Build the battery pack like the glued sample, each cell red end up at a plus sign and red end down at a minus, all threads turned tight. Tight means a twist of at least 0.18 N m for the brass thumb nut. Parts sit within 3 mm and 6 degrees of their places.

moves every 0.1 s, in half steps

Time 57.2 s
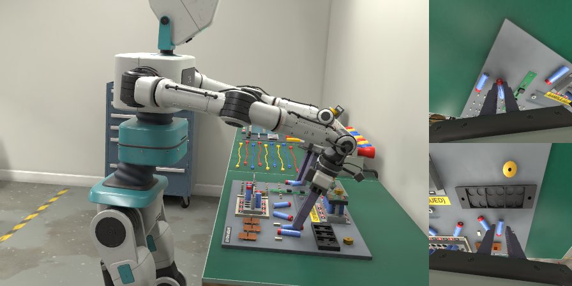C511 R566629612463593509477500403029e519546595 L587632740468593479554500416017e536559773

hold
hold
R500520502 L500506500
R500538502 L500512500
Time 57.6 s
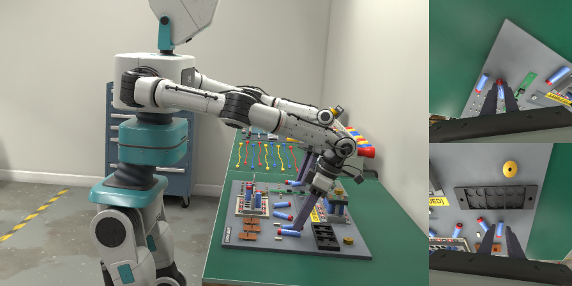C511 R566632613463593509477500403029e519547596 L587633740469593480553500415017e536559773

R500536500 L500514500
R500522498 L500512500
R502510500 L500508500
hold
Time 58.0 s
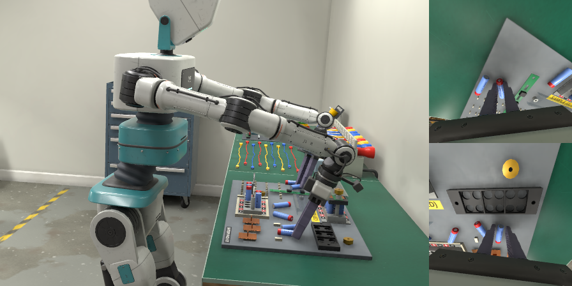C511 R566636612463593509477500403029e520550598 L587636740469593480553500416017e536560772

hold
R500500500498500500471 L500500500500498500510
L500500500500498500508
hold
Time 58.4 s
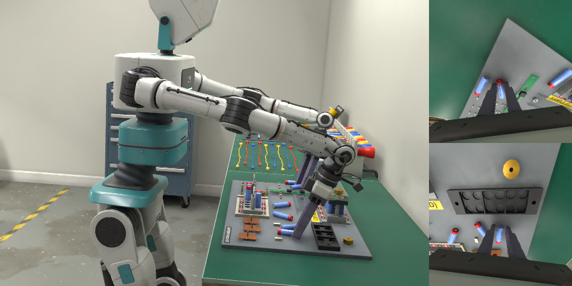C511 R566636613463593508477499403029e520550598 L587636740469593479554500416026e536560772

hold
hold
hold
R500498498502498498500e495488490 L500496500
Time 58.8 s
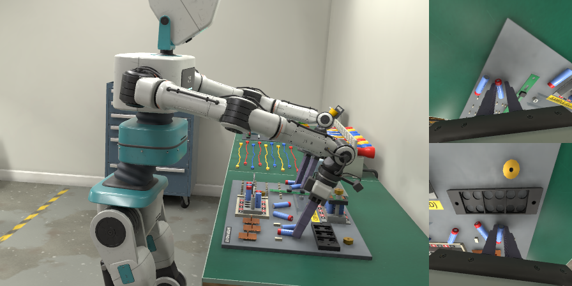C511 R566636613464593508477500403017e520550598 L587636740469593479554500416025e536560772

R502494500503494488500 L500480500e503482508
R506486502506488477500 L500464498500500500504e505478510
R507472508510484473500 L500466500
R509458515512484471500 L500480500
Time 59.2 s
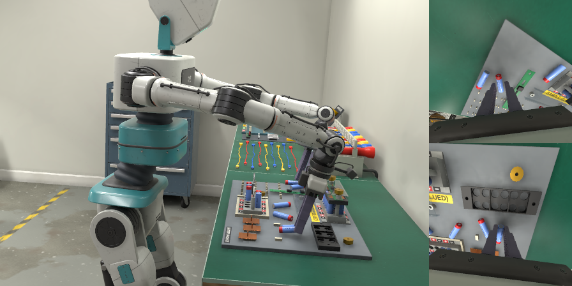C511 R568631614480597510488508401017e515543586 L587629740469593480554500416025e536557774

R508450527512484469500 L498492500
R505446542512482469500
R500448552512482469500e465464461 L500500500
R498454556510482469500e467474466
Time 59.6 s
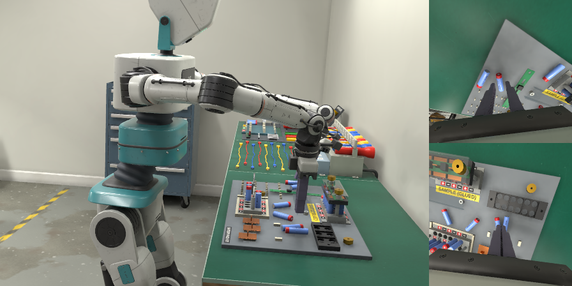C511 R568620623502599517504517402000e506535575 L587629740469593479554500416029e536557775

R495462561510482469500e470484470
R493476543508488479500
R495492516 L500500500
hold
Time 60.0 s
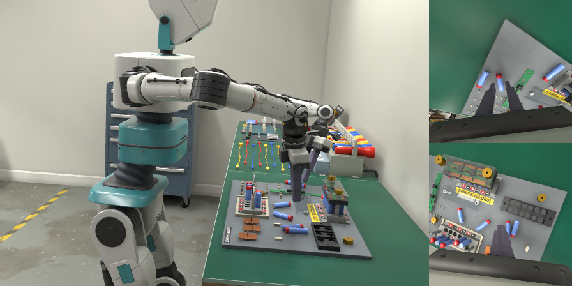C511 R567615630513597522513520403000e501533570 L587629740469593479554500416029e536556775

hold
R500500498498514502540 L500500500
R500500496498526504540
R498504494498532506540
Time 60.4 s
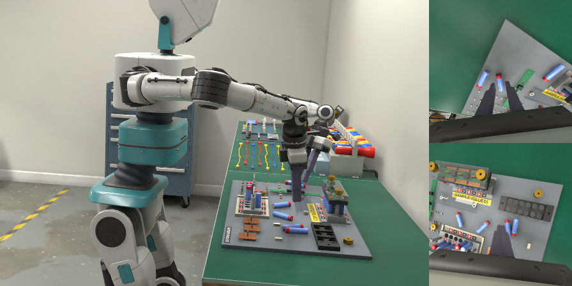C511 R568615630514597520503519402000e502532571 L587629740469593480554500416029e536556775

R497508492497536508540
R499512492497536508540
R499516492498536506540
R497518490498538506540e507494508
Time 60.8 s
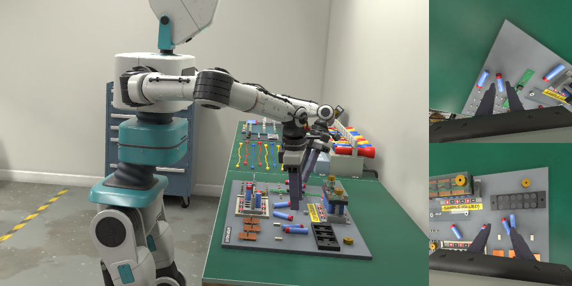C511 R567619628513598514471517406064e503532572 L587629740469593480554500416029e536556775

R497516492496536506500
R498516494496536506500
R498518494499536508500
R498518494499536508500
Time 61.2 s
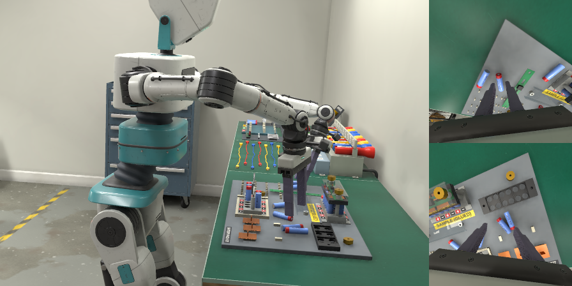C511 R567622626510599508445513417076e505532574 L587629740469593480554500416029e536556775

R498518496496536506500
R498516498496536506500
R498516498498536506500
R498518498498536506500
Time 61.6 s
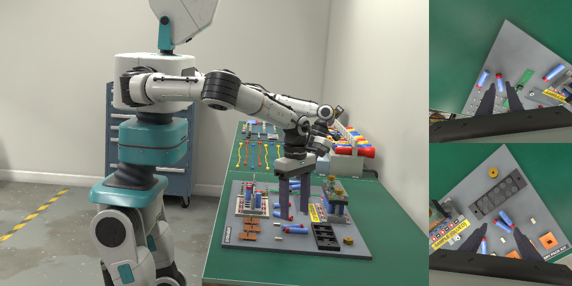C511 R566626626507600504426508433076e508533577 L587629740469593480554500416029e536556775

R498518496499536508500e513502515
R498514498499536508500e515498519
R500512500496536506500
R500508498496534506500
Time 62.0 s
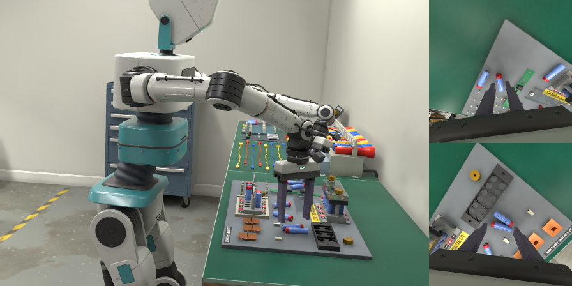C511 R566629625502600501408502460076e511533581 L587629740469593480554500416029e536556775

R498504498498530506500
R498502500
R500500502500504500500
R500500500
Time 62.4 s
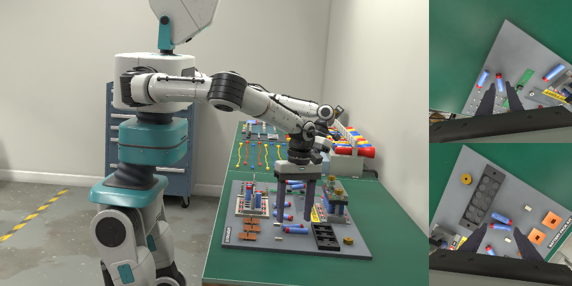C511 R566630625500600500405500470076e511534582 L587629740469593480554500416029e536556775

hold
R500504500
R498518500
R498534498
R500534498
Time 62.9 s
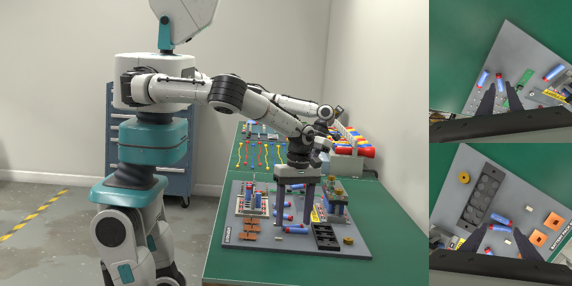C511 R565634625500600500405500470076e512536582 L587629740469593479554500416029e536556775

R500522500
R500510500
hold
hold
R500500500500500500460
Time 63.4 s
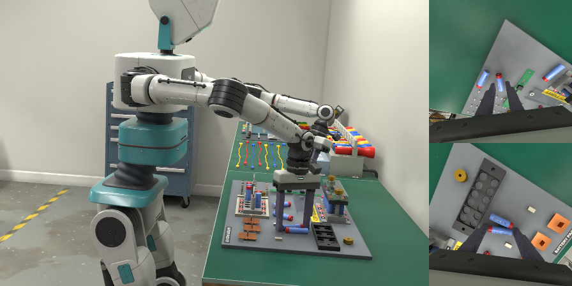C511 R565637625500600500405500470076e512538582 L587629740469593480554500416029e536556775

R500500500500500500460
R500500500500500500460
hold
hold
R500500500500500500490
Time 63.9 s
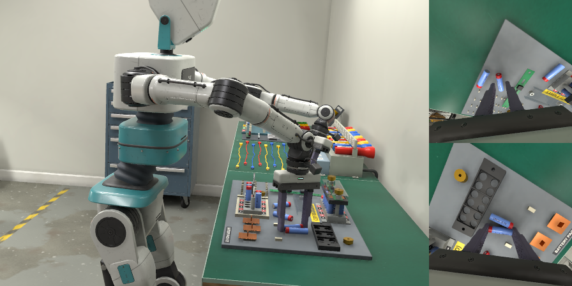C511 R565637625500600500405500470064e512538582 L587629740469593480554500416029e536556775

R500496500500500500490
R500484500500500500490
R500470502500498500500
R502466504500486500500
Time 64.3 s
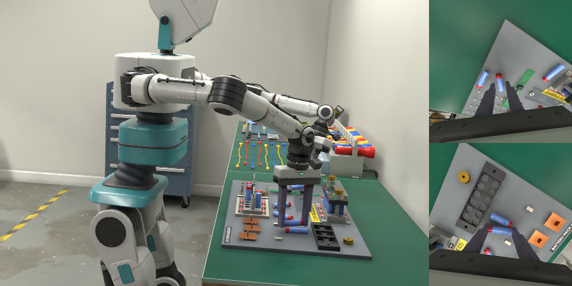C511 R565633625500600500405500469064e512536582 L587629740469593480554500416029e536556775

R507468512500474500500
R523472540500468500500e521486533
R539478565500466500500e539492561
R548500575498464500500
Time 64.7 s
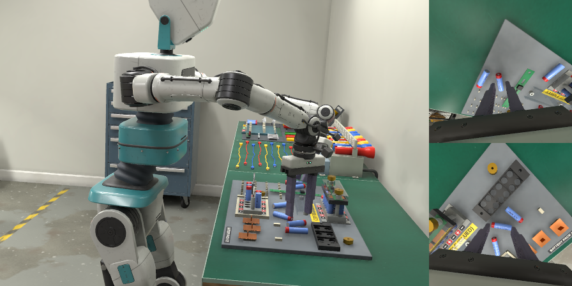C511 R572627635500600500416500445054e516534589 L587629740469593480554500416029e536556775

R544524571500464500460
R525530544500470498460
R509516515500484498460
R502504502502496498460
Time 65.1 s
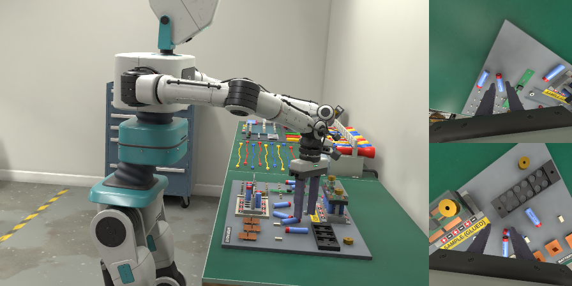C511 R576631643499600499427499431054e521539600 L587629740469593480554500416029e536556775

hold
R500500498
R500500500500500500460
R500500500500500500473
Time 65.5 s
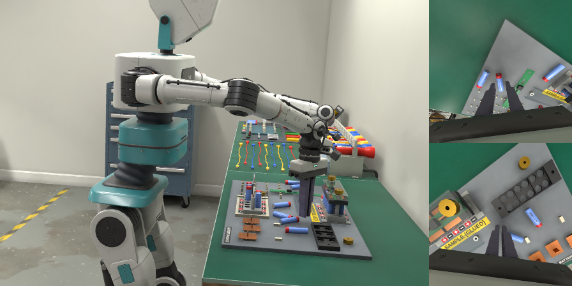C511 R576631644500600500428500431000e521539599 L587629740469593480554500416029e536556775

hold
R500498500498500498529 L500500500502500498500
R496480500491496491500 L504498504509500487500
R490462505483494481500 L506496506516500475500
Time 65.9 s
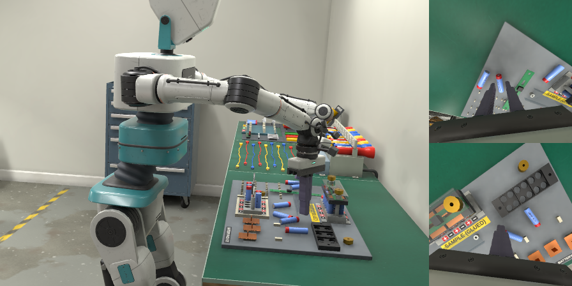C511 R576630644503600498428501430000e521537598 L587629740472595483554500416029e535556777

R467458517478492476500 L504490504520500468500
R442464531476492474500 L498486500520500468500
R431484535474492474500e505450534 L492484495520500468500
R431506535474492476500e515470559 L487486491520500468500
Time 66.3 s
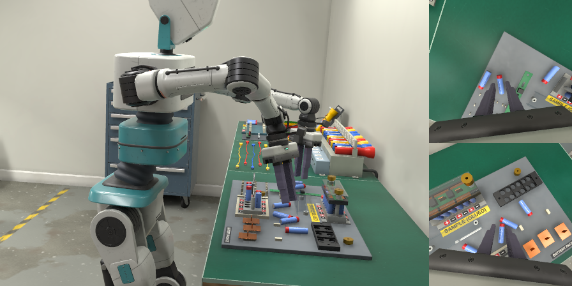C511 R565623649524595480433502425029e521525602 L587626741497600498554500416029e530553788

R452524524476492478500 L483492489520500468500
R477532512480494479500 L481496487520500468500
R492522505489496489500 L481500487520500470500
L481504487520500470500
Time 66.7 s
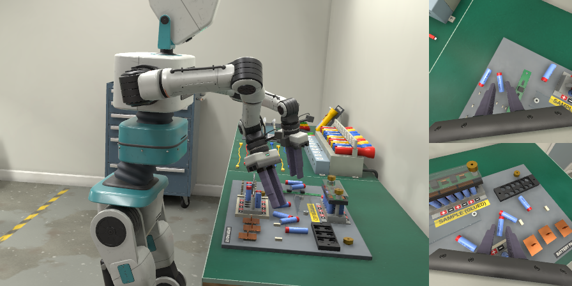C511 R559628653539587469437500422029e524526613 L583625738524596515554500416029e528552792

R500500500500500500500 L481508489522500470500
R500500500 L483510491522500470500
L492512495520500468500
L500512498520500468500
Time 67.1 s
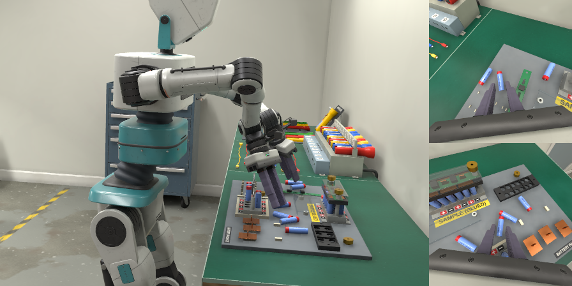C511 R559628653539587469437500422029e524526613 L580627736544585528554500416029e529556788

L504508502520500468500e514520469
L506502502518500471500e514514471
L504500500511500483500
L500500500
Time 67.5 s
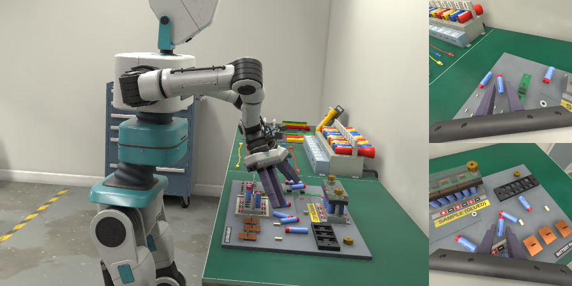C511 R559628653539587469437500422029e524526613 L581628736560571538554499416029e532559783

hold
L500500502500500500500
L500500500
hold
R500504500
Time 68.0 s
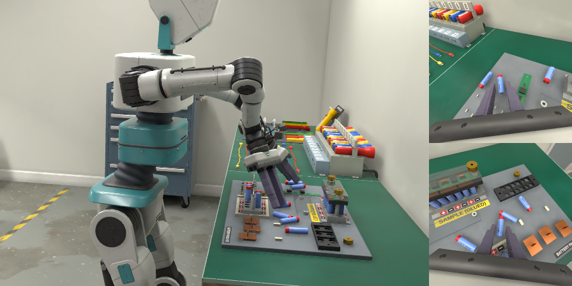C511 R559628653539587469437500422029e524526613 L581628737560571538554499416029e532559783

R500520498
R500534498500498500500
R500532500
R500522500e503510510
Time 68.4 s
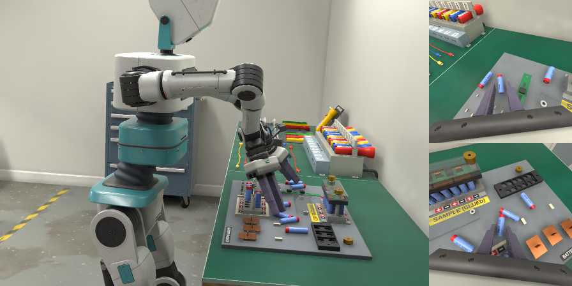C511 R559634653539587469438500422029e525530614 L581628737560571538554499416029e532559783

R500512500
hold
hold
R498500500500500500471
hold
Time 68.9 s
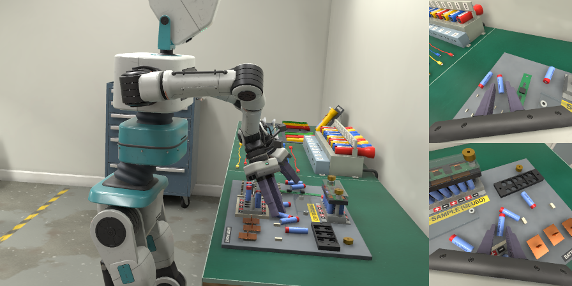C511 R559635653539587469438500422026e525530615 L581628737560571538554499416029e532559783

hold
hold
R500496500
R500484500
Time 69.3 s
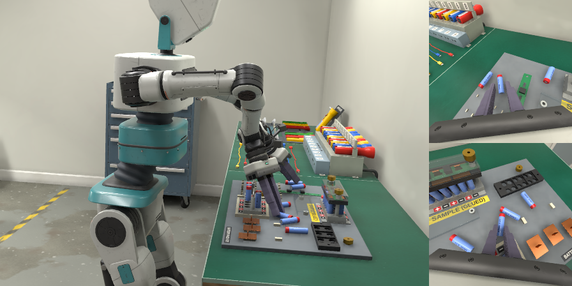C511 R558634653539587469438500422017e525530615 L581628737560571538554499416029e532559783

R500472500502502500500
R500478502514508503500
R498488504525516508500
R496488506531518510500
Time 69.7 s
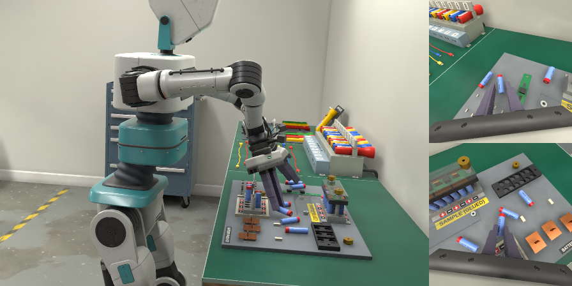C511 R558630653533592478431507428017e523528608 L581628737560571538554499416029e532559783

R496480506531518510500
R495472508531518510500e477490442
R491468511531520510500e476490444
R489468511531520510500e474492446
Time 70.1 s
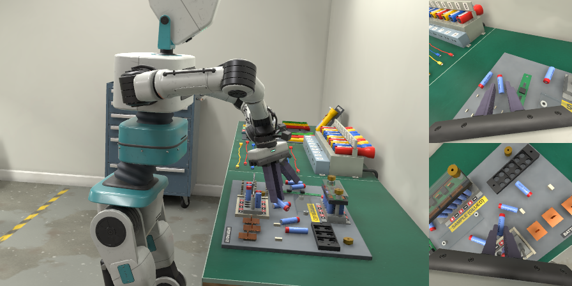C511 R556624655524597496421518442017e518526595 L581628737560571538554499416029e532559783

R489468511531518510500
R487466513533518508500
R485468513533518508500
R483470513531518510500
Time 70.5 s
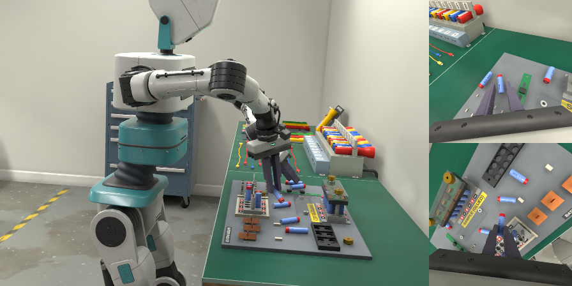C511 R553616658519597517412525459017e511527583 L581628737560571538554499416029e532559783

R479470516531518512500
R477472518531520510500
R475474518531520510500
R473476518531518510500
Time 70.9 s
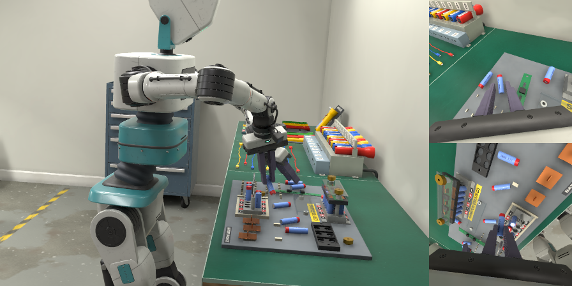C511 R548610662516591537406525479017e504530573 L581628737560571538554499416029e532559783

R473476518533518510500
R471480518533518510500
R469482518531518510500e461516467
R469486520531518510500e464516473
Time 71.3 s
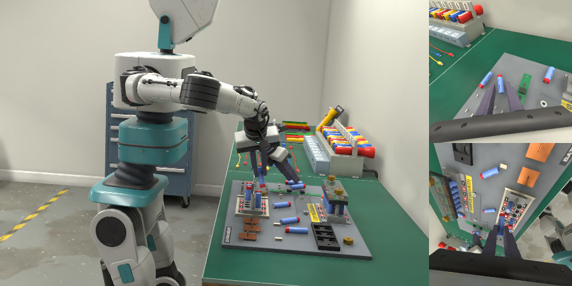C511 R542605666517581556402521499017e495534565 L581628737560571538554499416029e532559783

R469488520531518510500
R469496518531518510500
R471502518533518508500
R479510514533518510500
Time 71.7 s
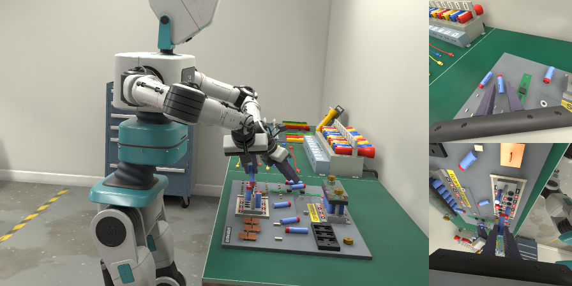C511 R535605670521566572402512517017e486540559 L581628737560571538554499416029e532559783

R489512511531518510500
R497508508531518510500
R500504504529518508500
R502502500518512505500
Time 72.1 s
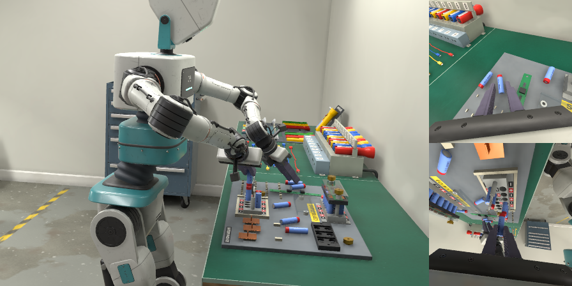C511 R535607672527551582405500532017e479548556 L581628737560571538554499416029e532559783

R500500500
hold
hold
R498530502 L500504500
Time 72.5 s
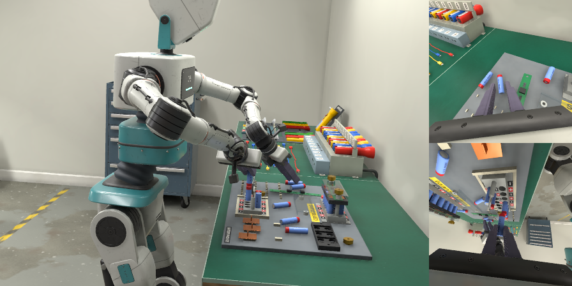C511 R535607672528550582405500532017e478549556 L581628737560571538554499416029e532559783

R498558502 L500510500
R500558500 L502512502
R500546498 L502512502
R502538498 L500514502
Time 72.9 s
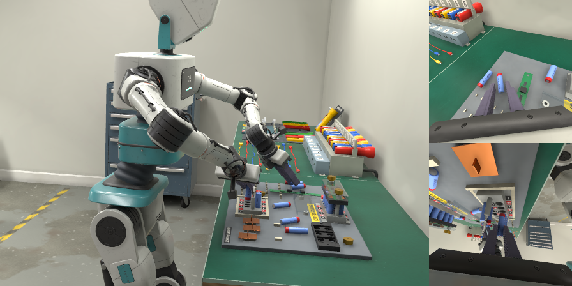C511 R535619672528550582405500532017e479556558 L581631737560571538554500416029e531560782

R502532500 L500518500
R500526500 L500520500
R500520500 L500518500
L500510500
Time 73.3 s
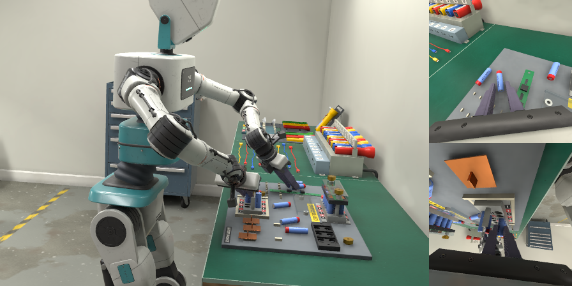C511 R535625672528550582405500532017e479560559 L581634737560571538554499416029e531562782

hold
hold
R498500500500500500510 L500500500502500500471
R498500500500500500504
R500500500
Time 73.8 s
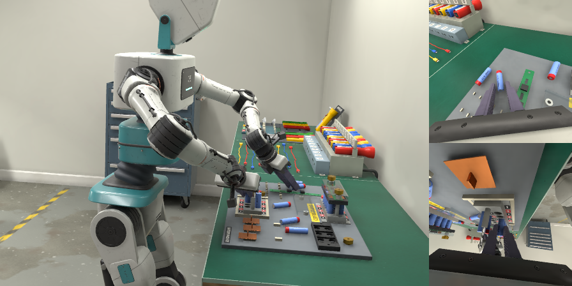C511 R534625672528550582405500532017e479560559 L581635737560570539554500416029e531563781

hold
hold
hold
hold
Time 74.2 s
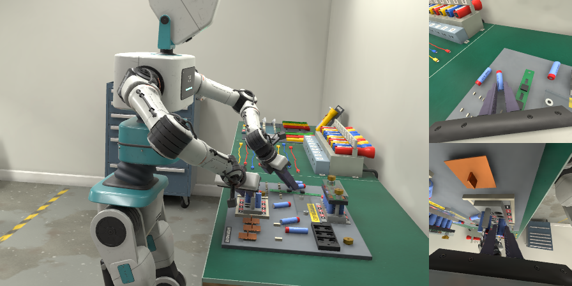C511 R535625672528550582405500532021e479560559 L581635737560570539554500416017e531563781

hold
R500496500 L500498500498500502500
R500478500 L498488498489498513500
R500460498498498498500e508462493 L494474494480496524500
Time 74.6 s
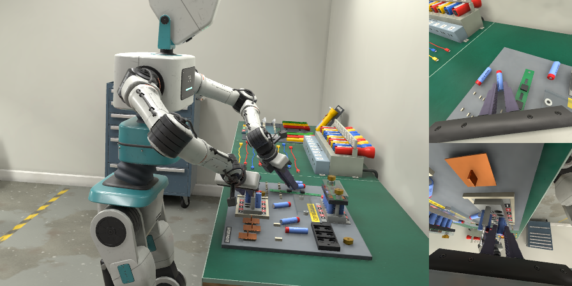C511 R535622672528550582405500532021e479559558 L581634737556574536555500416017e531561783

R500468498492494495500e520450496 L491444491476494528500
R500484500483490489500e526454502 L489418485476494528500
R500486498477486484500 L484408477476496528500
R501480492472486480508 L480408469476494528500e503454510
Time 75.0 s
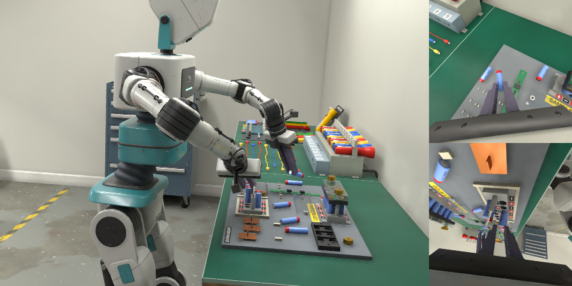C511 R535617671526557578404511525021e484549558 L578617733538590523558496419017e529552789

R503472488472486480500 L473414458476494528500e510458495
R509468483472484480500 L468418448476494528500
R510468479472484480500 L465426438476494528500
R512472475472484480500 L461434431476496528500
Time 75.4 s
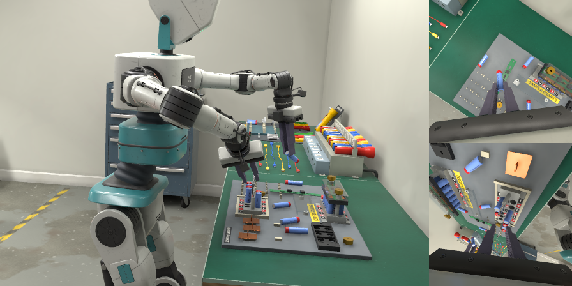C511 R536610668528568567405530509029e485541558 L571599722517598506563494423017e532544787

R514476467472484480500 L456444421476496528500
R517480463472484480500 L453454415476494528500
R519486462472484480500e500468502 L451466409476494528500
R519490460472484480500 L449476408476496528500
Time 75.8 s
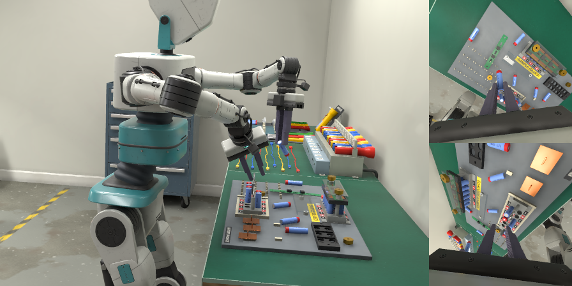C511 R540606660532577555411545489029e484535558 L561588703495599488567494426017e537543778

R519492460472484480500 L449490406476494528500e513514465
R521496458473484482500 L449502406474494528500
R521500456471484482500 L451522409474496528500
R523500456470484480500 L456544419474494528500
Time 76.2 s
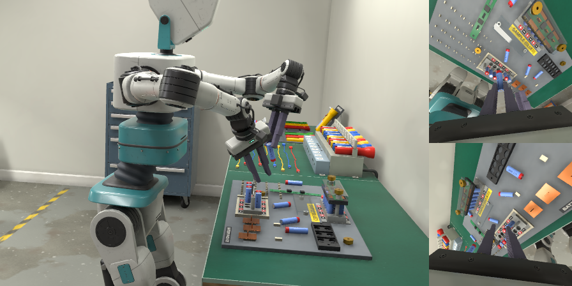C511 R544605650538582542421553468029e483531558 L549589682475592469571496430017e539549770

R521502458472486480500 L465564436476494528500
R521504458472486480500 L477574456476494528500
R523506458472484480500 L486560475474494526500
R523508460472484480500 L491536489476494524500
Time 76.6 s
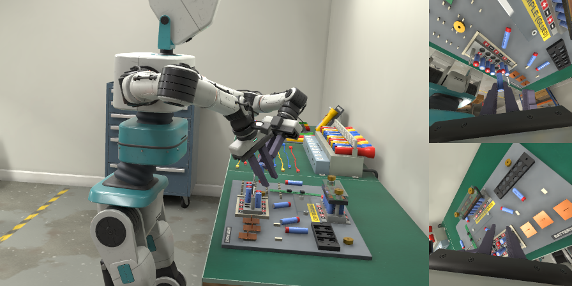C511 R549606641546583530435555447029e482530558 L543603672458577452575499433017e536565769

R521510460472484480500 L498516498487496515500
R519514460472484480500e498500500 L500504500
R519516460472486480500
R519516464472486478500
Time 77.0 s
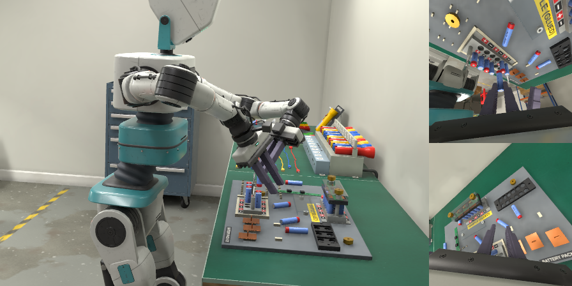C511 R554608632557580518451550429029e481530557 L543605671454571447576500435017e534568770

R517522467472484480500
R517524467472484480500
R518526469472484480500
R516528475472486480500e502538498
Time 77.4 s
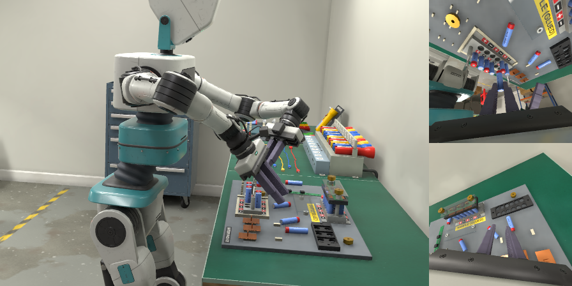C511 R558614625567574509468540414029e481535557 L543605671454571447576500435017e534568770

R512532477472486480500
R511534481472484480500
R511534485472484478500e502546504
R509534489472484478500e502550506
